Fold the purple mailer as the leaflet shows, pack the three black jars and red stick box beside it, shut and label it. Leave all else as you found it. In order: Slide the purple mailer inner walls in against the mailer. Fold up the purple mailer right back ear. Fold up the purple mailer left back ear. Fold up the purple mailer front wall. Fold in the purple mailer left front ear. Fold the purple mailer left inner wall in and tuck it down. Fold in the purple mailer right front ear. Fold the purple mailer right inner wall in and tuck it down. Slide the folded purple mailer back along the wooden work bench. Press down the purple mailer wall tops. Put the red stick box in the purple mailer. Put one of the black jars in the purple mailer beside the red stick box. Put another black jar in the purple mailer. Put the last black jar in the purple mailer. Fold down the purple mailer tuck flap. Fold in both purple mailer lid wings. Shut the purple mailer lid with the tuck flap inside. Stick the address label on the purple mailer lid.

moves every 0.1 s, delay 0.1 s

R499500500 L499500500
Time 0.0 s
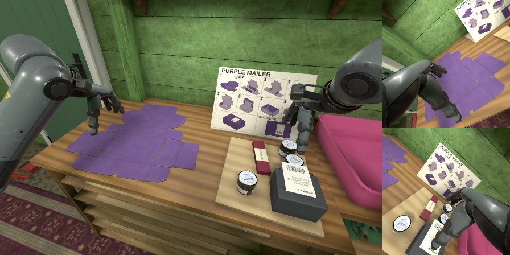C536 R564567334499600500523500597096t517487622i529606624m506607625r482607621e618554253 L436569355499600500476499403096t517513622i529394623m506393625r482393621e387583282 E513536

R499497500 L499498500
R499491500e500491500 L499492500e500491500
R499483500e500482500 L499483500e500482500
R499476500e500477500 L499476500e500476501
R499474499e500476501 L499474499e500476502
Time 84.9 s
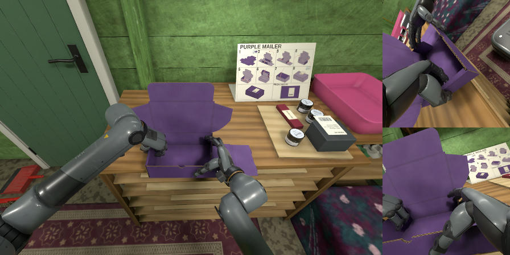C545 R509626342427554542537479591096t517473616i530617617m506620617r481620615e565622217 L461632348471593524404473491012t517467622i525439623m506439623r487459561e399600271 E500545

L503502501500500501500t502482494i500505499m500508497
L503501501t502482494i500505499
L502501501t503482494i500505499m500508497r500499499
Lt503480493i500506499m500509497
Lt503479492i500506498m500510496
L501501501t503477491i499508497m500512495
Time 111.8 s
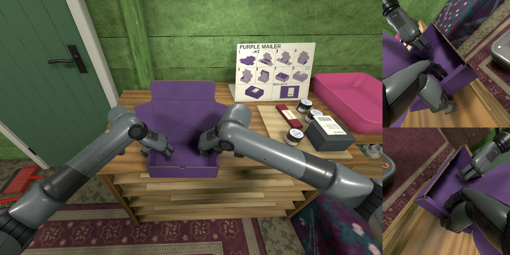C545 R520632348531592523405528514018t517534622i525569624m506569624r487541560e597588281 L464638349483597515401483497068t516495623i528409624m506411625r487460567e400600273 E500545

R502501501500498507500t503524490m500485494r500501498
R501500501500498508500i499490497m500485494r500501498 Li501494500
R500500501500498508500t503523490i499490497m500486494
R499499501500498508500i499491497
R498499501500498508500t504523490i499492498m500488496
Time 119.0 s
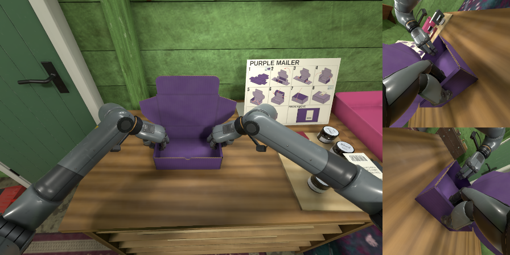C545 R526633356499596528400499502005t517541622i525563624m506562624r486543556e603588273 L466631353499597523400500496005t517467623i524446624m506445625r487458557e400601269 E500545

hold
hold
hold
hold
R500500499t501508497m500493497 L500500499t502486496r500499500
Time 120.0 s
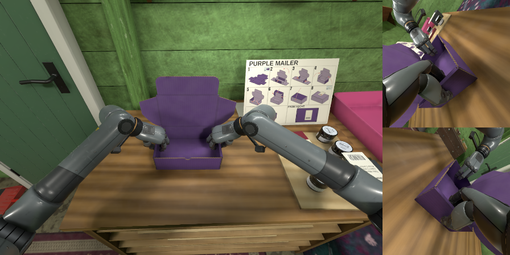C545 R525633356499596528400499503008t517538623i525563624m506563625r486543556e602589275 L466632354499597525400500497007t516469623i524445624m506444626r487458557e400602270 E500545

R497512500t500498500i500504500m500504500 L500509500t500503500i500496500m500496500
R497514500498501499500t500486500i501510500m500509500r500499505 L500511500500501500500t500510500i501488500m500488500r500501505
R498515500497501499500t501478500i501515500m500514500r500496507 L499513500500500500500t500514500i502483500m500484500
Rt501473500i502518501m500517501r500499510 L499513500t500516500i502481500m500482499r500502511
R501513501t500479500i502518500m500518500r500499510 Lt500510500m500488500r500501512
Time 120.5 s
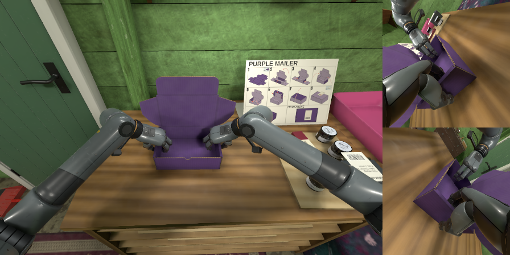C544 R524634357500596528400499504039t517521623i526577624m506576624r487541556e601589276 L466634355501596528400502497033t516480623i526430624m506430625r487458557e400603270 E500545

R501511501i501512500m500511500r500500511 L500510500t500503500
R501507501i500505500m500505500r500500515 L500505501r500500510
R500502501497500500500i500499500r500501514 L500497502r500499510
R500495502r500502512 L500487502r500499510
R499486501r500503508 L501472502r500498507
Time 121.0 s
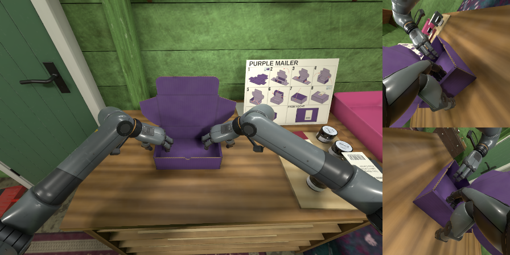C545 R524632356500596528400499505068t516504623i528590625m506589625r487539569e602589275 L466632354501596527400501497048t516486623i527421624m506421625r487460569e399602269 E500545

R498476500r500502507 L500459500r500500499
R498467500r500500497 L499455498r500500495
R500464499r500498493 L495457496499499500500r500501494
R499465499499502500500 L485465492497494499500
R498469499498505501500r500499495 L473474487495489498500
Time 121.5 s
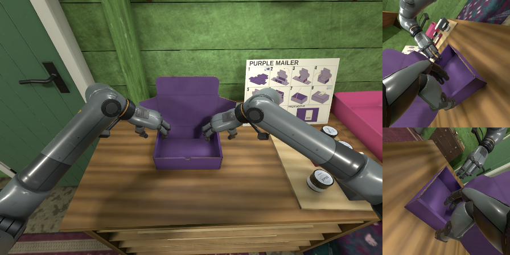C545 R524617356500596526400499505068t516504623i527589624m506589625r487540570e603584277 L464611353500597525400501496048t516486623i527421624m506421625r487460568e397596274 E500545

R495472498496509502500 L462481482494485498500
R493476497495514502500 L455484478493483498500e482499470
R491479496493518502500 L453486476492482497500
R491482496492520503500 L453486477492481497500
R491484496492521503500 L454486478493481498500
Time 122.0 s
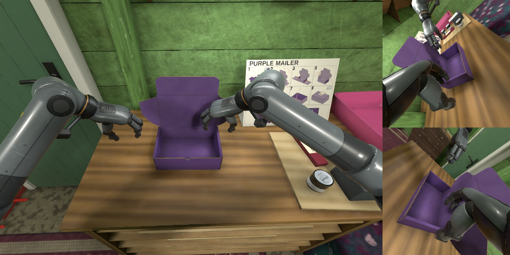C545 R521604354502599516404498529068t516504623i527589624m506589625r487540567e603580280 L443601342499599514406503466048t516486623i527421624m506421625r487460567e388594261 E500545

R491485495492523503500 L454486478492482498500
R490485495491523504500 L453486477492482497500
R491486495491522504500 L456488478493483498500
R494491497495514502500 L472493487495489499500
L490498496
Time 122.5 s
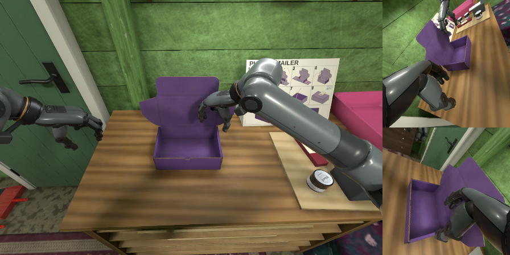C545 R517596352500600501421499562068t516504623i527589624m506589625r487540567e601579283 L421594331500600502420501440048t516486623i527421624m506421625r487460567e381592245 E500545

hold
L501501501
hold
hold
R499500499 L499500499
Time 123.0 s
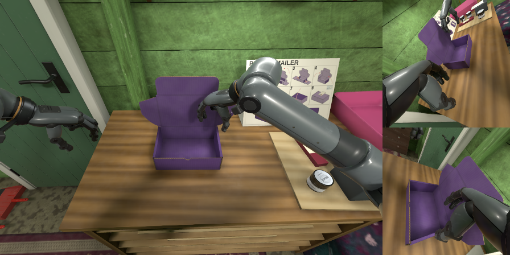C545 R516596351500600500424500565068t516504623i527589624m506589625r487540567e601579283 L418593330500600500423500437048t516486623i527421624m506421625r487460567e381592244 E500545

R499499498 L499499498
R500499498
hold
R500501499
hold
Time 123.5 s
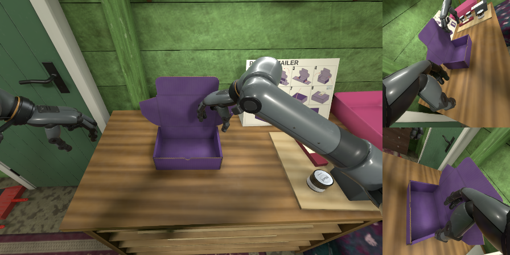C545 R516595351500600500424500565068t516504623i527589624m506589625r487540567e601579283 L418593329500600500423500437048t516486623i527421624m506421625r487460567e381592243 E500545

R502501500500502500500t500501501m500499500
R520504502500513500500
R542508504500526500500i500499500
R554510505500533500500
R555510506500534500500
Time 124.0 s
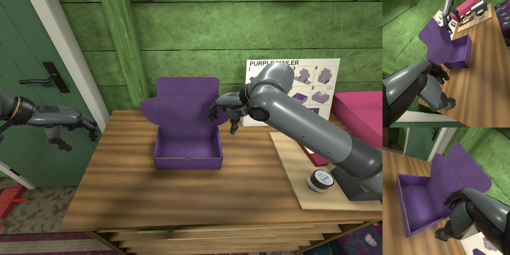C545 R528598352500600500443500582067t516505624i527589624m506588625r487540567e605580278 L418593329500600500423500437048t516486623i527421624m506421625r487460567e381592243 E500545

R554510507500534500500
R554511507500534500500
R554510506500534499500
R555510506500535499500
R556511506500535499500
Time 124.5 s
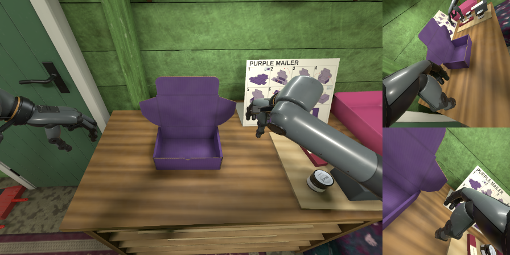C545 R553602355499600500496500600066t516505624i527588624m506588625r487540567e613580265 L418593329500600500423500437048t516486623i527421624m506421625r487460567e381592243 E500545

R554511507500534499500
R554510507500535500500e502500496
R554510507500535500500
R555510506500535499500
R555510506500535499500
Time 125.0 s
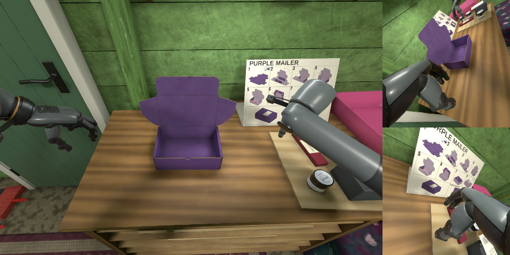C545 R585608358499600500562500579066t516505624i527588624m506588625r487540567e614581261 L418593329500600500423500437048t516486623i527421624m506421625r487460567e381592243 E500545

R554510507500535499500
R554511507500535500500
R555511506500535500500e492500516
R553510506500533499500e491498519
R534506504500522499500e493498514
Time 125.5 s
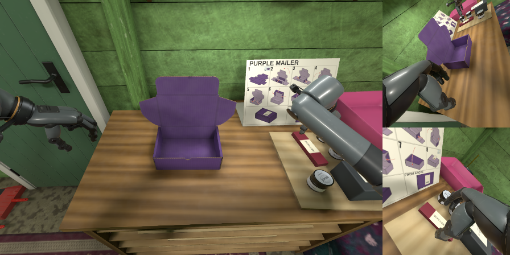C545 R615614361499600500597501526066t516505624i527588624m506588625r487540567e611583266 L418593329500600500423500437048t516486623i527421624m506421625r487460567e381592243 E500545

hold
R501500500
hold
hold
hold
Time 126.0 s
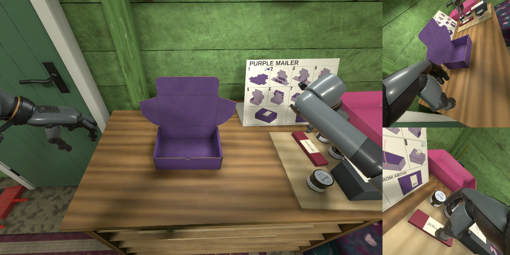C545 R621615362500600500599500513066t516505624i527588624m506588625r487540567e610582270 L418593329500600500423500437048t516486623i527421624m506421625r487460567e381592244 E500545

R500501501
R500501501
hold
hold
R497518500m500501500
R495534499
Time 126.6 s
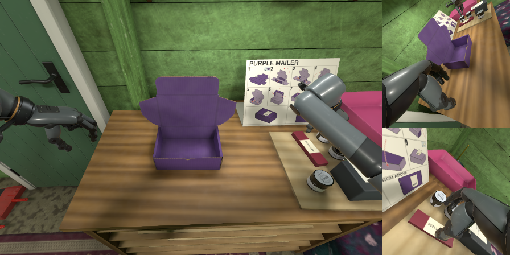C545 R621615362500600500599500513066t516505624i527588624m506588625r487540567e609582270 L418593329500600500423500437048t516486623i527421624m506421625r487460567e381592243 E500545

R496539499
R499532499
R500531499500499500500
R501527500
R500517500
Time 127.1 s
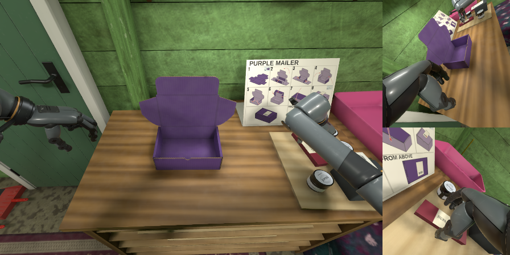C545 R619631362500600500599500513067t516505624i527588624m506589625r487540567e607588268 L418593329500600500423500437048t516486623i527421624m506421625r487460567e381592243 E500545

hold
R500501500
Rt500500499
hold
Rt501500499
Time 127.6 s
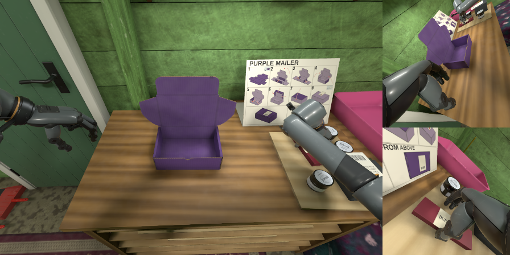C545 R619637362500600500599500514067t516505624i527588624m506589625r487540567e606590268 L418593329500600500423500437048t516486623i527421624m506421625r487460567e381592244 E500545

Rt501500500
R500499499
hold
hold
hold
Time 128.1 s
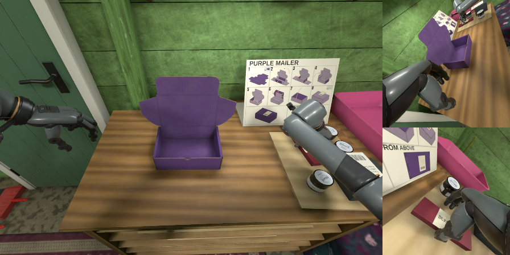C545 R619636362500600500599500514068t517504623i527588624m506589625r487540567e606590268 L418593329500600500423500437048t516486623i527421624m506421625r487460567e381592243 E500545

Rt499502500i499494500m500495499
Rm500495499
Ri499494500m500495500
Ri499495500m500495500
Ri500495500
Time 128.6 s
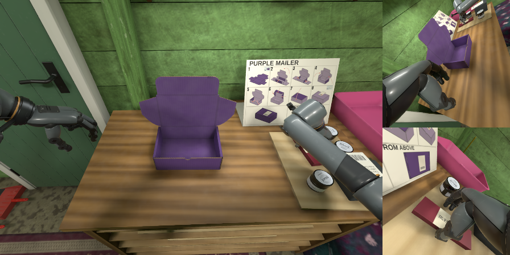C545 R619636361500600500599500514061t517505623i527582624m506584624r487540567e606590268 L418593329500600500423500437048t516486623i527421624m506421625r487460567e381592243 E500545

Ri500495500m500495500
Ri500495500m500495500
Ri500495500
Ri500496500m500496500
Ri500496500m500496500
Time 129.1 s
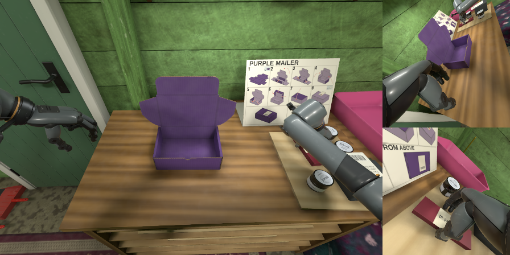C545 R619636362500600500599500514053t517506623i526574624m506577624r487540567e606590268 L418593329500600500423500437048t516486623i527421624m506421625r487460567e381592243 E500545

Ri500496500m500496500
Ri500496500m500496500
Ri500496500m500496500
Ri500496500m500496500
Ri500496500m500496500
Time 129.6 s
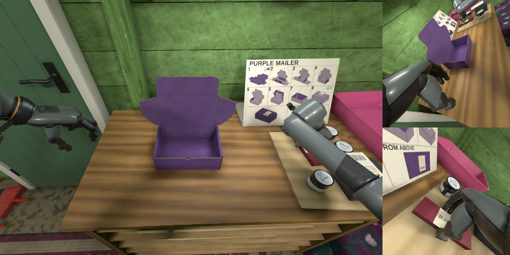C545 R619636362500600500599500514047t517506623i525568624m506570624r487540567e606590268 L418593329500600500423500437048t516486623i527421624m506421625r487460567e381592243 E500545

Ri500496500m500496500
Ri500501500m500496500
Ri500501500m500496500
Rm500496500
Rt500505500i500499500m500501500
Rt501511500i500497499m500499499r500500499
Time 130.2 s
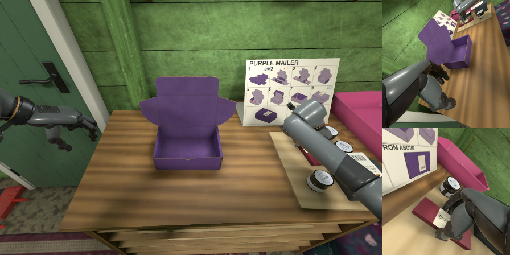C545 R619636362500600500599500514044t517505623i525567625m506565624r487540567e606590268 L418593329500600500423500437048t516486623i527421624m506421625r487460567e381592243 E500545

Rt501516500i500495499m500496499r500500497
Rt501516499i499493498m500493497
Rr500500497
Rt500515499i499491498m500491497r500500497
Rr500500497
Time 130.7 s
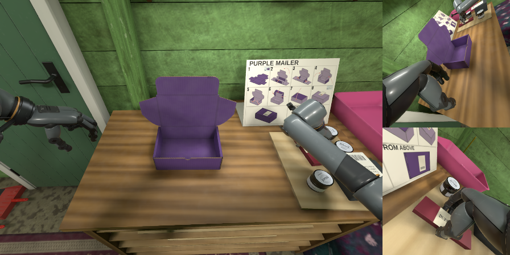C545 R619636361500600500599500514040t517509623i525566624m506565624r487540564e606590268 L418593329500600500423500437048t516486623i527421624m506421625r487460567e381592243 E500545

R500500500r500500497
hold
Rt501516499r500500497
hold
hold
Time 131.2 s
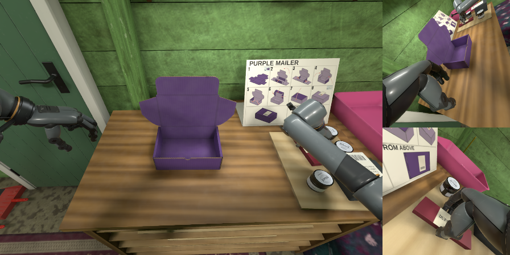C545 R619636362500600500599500514039t516509624i525565625m506565624r487540559e606590268 L418593329500600500423500437048t516486623i527421624m506421625r487460567e381592243 E500545

Rr500501499
R500500500
hold
R500489500r500501499e504494501
R500469500e507488502
R499455500e508485503
R496453499500498500500
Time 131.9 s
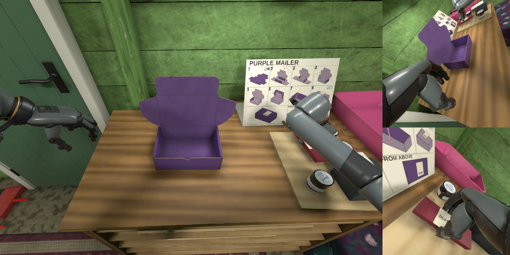C545 R619628362500600500599500514039t516509624i525565625m506565624r487542557e607587268 L418593329500600500423500437048t516486623i527421624m506421625r487460567e381592243 E500545

R490459498500493500500
R482468496499487500500
R473480494499480500500
R464489493500474500500
R458496491500469500500
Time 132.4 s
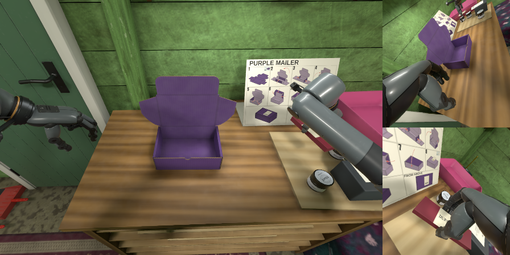C545 R612611360501600500595500532039t516509624i525565625m506565624r487542557e612582266 L418593329500600500423500437048t516486623i527421624m506421625r487460567e381592243 E500545

R454500490499466500500e510496481
R453502491499465501500e509495483
R452502491499465501500
R452502491500466501500
R452502492500468501500
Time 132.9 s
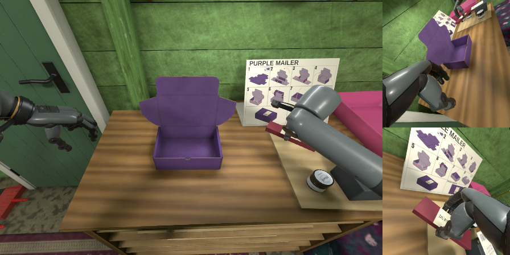C545 R585610355501600500554500584039t516509624i525565625m506565624r487542557e616580257 L418593329500600500423500437048t516486623i527421624m506421625r487460567e381592244 E500545

R450503492500471501500
R448503493500474500500
R445504495499479500500
R443505496499483501500e487508522
R441505498500489501500
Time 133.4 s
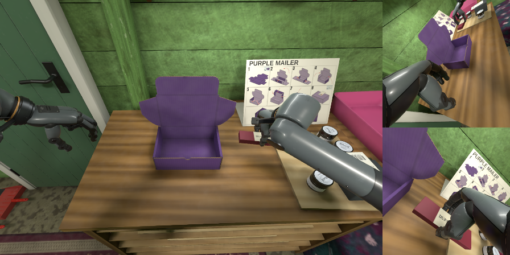C545 R557612352501600500509500600039t516509624i525565625m506565624r487542557e614583259 L418593329500600500423500437048t516486623i527421624m506421625r487460567e381592244 E500545

R438505499500494501500
R436506500500497501500
R435506500
R435506500
R436506500e455508533
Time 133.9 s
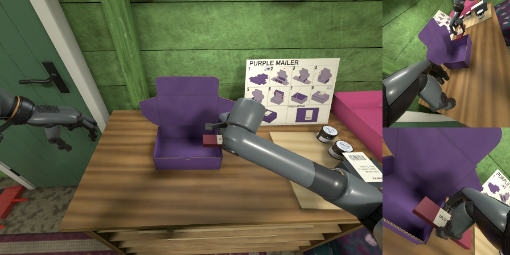C545 R527614351500600499500501600039t516509624i525565625m506565624r487542557e599591276 L418593329500600500423500437048t516486623i527421624m506421625r487460567e381592244 E500545

R435506500e453505530
R436506500e451503527
R450505500
R476502500501500500500
hold
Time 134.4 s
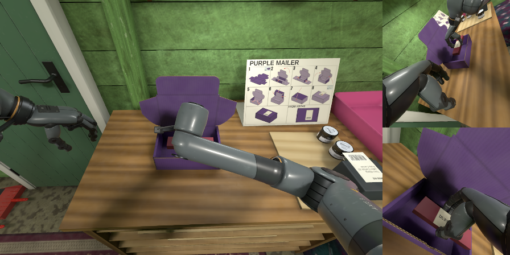C545 R493617352500600499500501600039t516509624i525565625m506565624r487542557e575593292 L418593329500600500423500437048t516486623i527421624m506421625r487460567e381592243 E500545

hold
hold
hold
R500518503
R501535504
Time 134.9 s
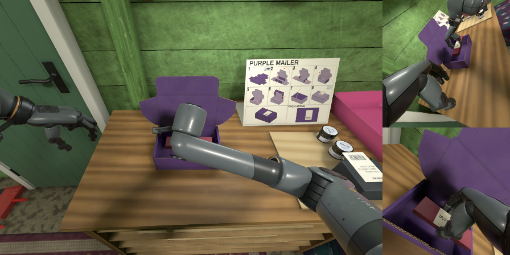C545 R493617352500600500500500600039t516509624i525565625m506565624r487542557e574593292 L418593329500600500423500437048t516486623i527421624m506421625r487460567e381592244 E500545

R501542503
R501538501
R500530500e501506494
R500522499e501503496
R500512500
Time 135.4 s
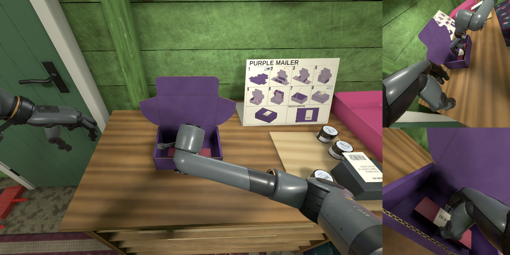C545 R493637353500600500500500600039t516509624i525565625m506565624r487542557e574598288 L418593329500600500423500437048t516486623i527421624m506421625r487460567e381592244 E500545

hold
hold
hold
R500501501
hold
R500501500
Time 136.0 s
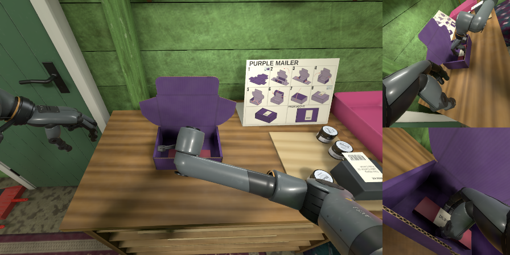C545 R493638353500600500500500600039t516509624i525565625m506564624r487542557e574599287 L418593329500600500423500437048t516486623i527421624m506421625r487460567e381592244 E500545

Ri500494499r500501500
R500500500
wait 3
Rt501515499m500493497
R500502500t500507500i500497499m500497499
R501503500t500499500i500501500m500500501
Rm500501500
Rt500499500i500502500m500502500
Rt500498500i500502500m500502499
R500501499t500497500i500503500m500503500
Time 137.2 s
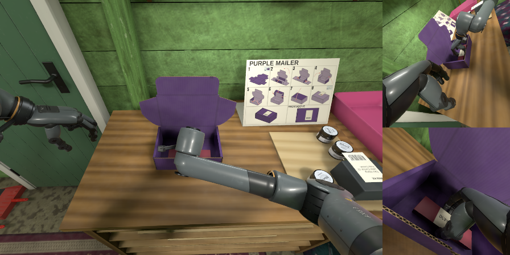C545 R493638353500600500500500600043t516507624i525567625m506566625r486543557e574599287 L418593329500600500423500437048t516486623i527421624m506421625r487460567e381592244 E500545

Rt500496500i501510500m500511500r500499504
Rt500499500i501512500m500513500r500499505
Rt500503500r500499505
Rt501505500r500499505
R500500501498500500500t501506500m500501500r500499505
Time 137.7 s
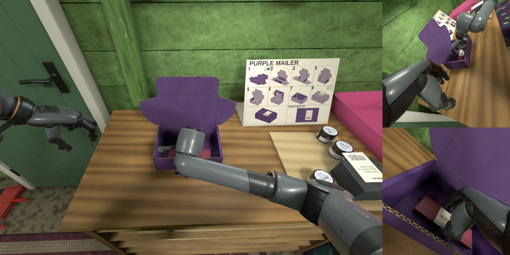C545 R493639353500600500500500600058t516504624i526579625m506579625r487541561e574599287 L418593329500600500423500437048t516486623i527421624m506421625r487460567e381592243 E500545

R501499502495500500500t500506500
R502497503490500500500
R503496504485500500500r500500501
R503495505482501500500
R504495504481501500500
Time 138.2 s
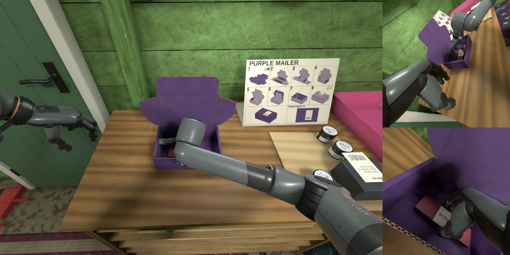C545 R494638354500599486500514599052t517511624i527580625m506580625r487540566e572597289 L418593329500600500423500437048t516486623i527421624m506421625r487460567e381592244 E500545

R503495501481500500500t500501500
R504496500482500500500t500501500
R503497496482500500500
R502497493482500500500t500501500
R500498489483500500500
